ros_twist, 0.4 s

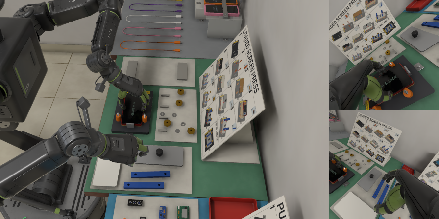R 467 -298 153, -7 33 -94, 98 20 0, 76, tips 15 2 124, 24 92 126, 6 92 126, -10 40 66, -21 39 59. L 450 -7 38, 0 -1 -100, -100 -1 0, 55, tips 16 -12 124, 23 -82 125, 6 -83 126, -10 -42 56, -22 -41 51. Base. Camera 607 -860 934, -3 69 -73, 100 6 1

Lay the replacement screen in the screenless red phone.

right_twist: {linear: {x: 0.000, y: 0.000, z: 0.000}, angular: {x: 0.00, y: 0.00, z: 0.00}}
right_gripper: {position: 0.076}
right_thumb: {thumb_x: 0.000, thumb_y: 0.000, thumb_z: 0.000}
right_index: {index_x: 0.000, index_y: 0.000, index_z: 0.000}
right_middle: {middle_x: 0.000, middle_y: 0.000, middle_z: 0.000}
right_ring: {ring_x: 0.000, ring_y: 0.000, ring_z: 0.000}
right_little: {little_x: 0.000, little_y: 0.000, little_z: 0.000}
left_twist: {linear: {x: 0.001, y: -0.001, z: 0.000}, angular: {x: 0.01, y: -0.01, z: 0.00}}
left_gripper: {position: 0.052}
left_thumb: {thumb_x: -0.001, thumb_y: 0.014, thumb_z: 0.002}
left_index: {index_x: 0.000, index_y: -0.010, index_z: 0.003}
left_middle: {middle_x: 0.000, middle_y: -0.011, middle_z: 0.002}
left_ring: {ring_x: 0.001, ring_y: 0.001, ring_z: 0.004}
left_little: {little_x: -0.001, little_y: 0.000, little_z: 0.002}
cmd_vel: {linear: {x: 0.000, y: 0.000}, angular: {z: 0.000}}
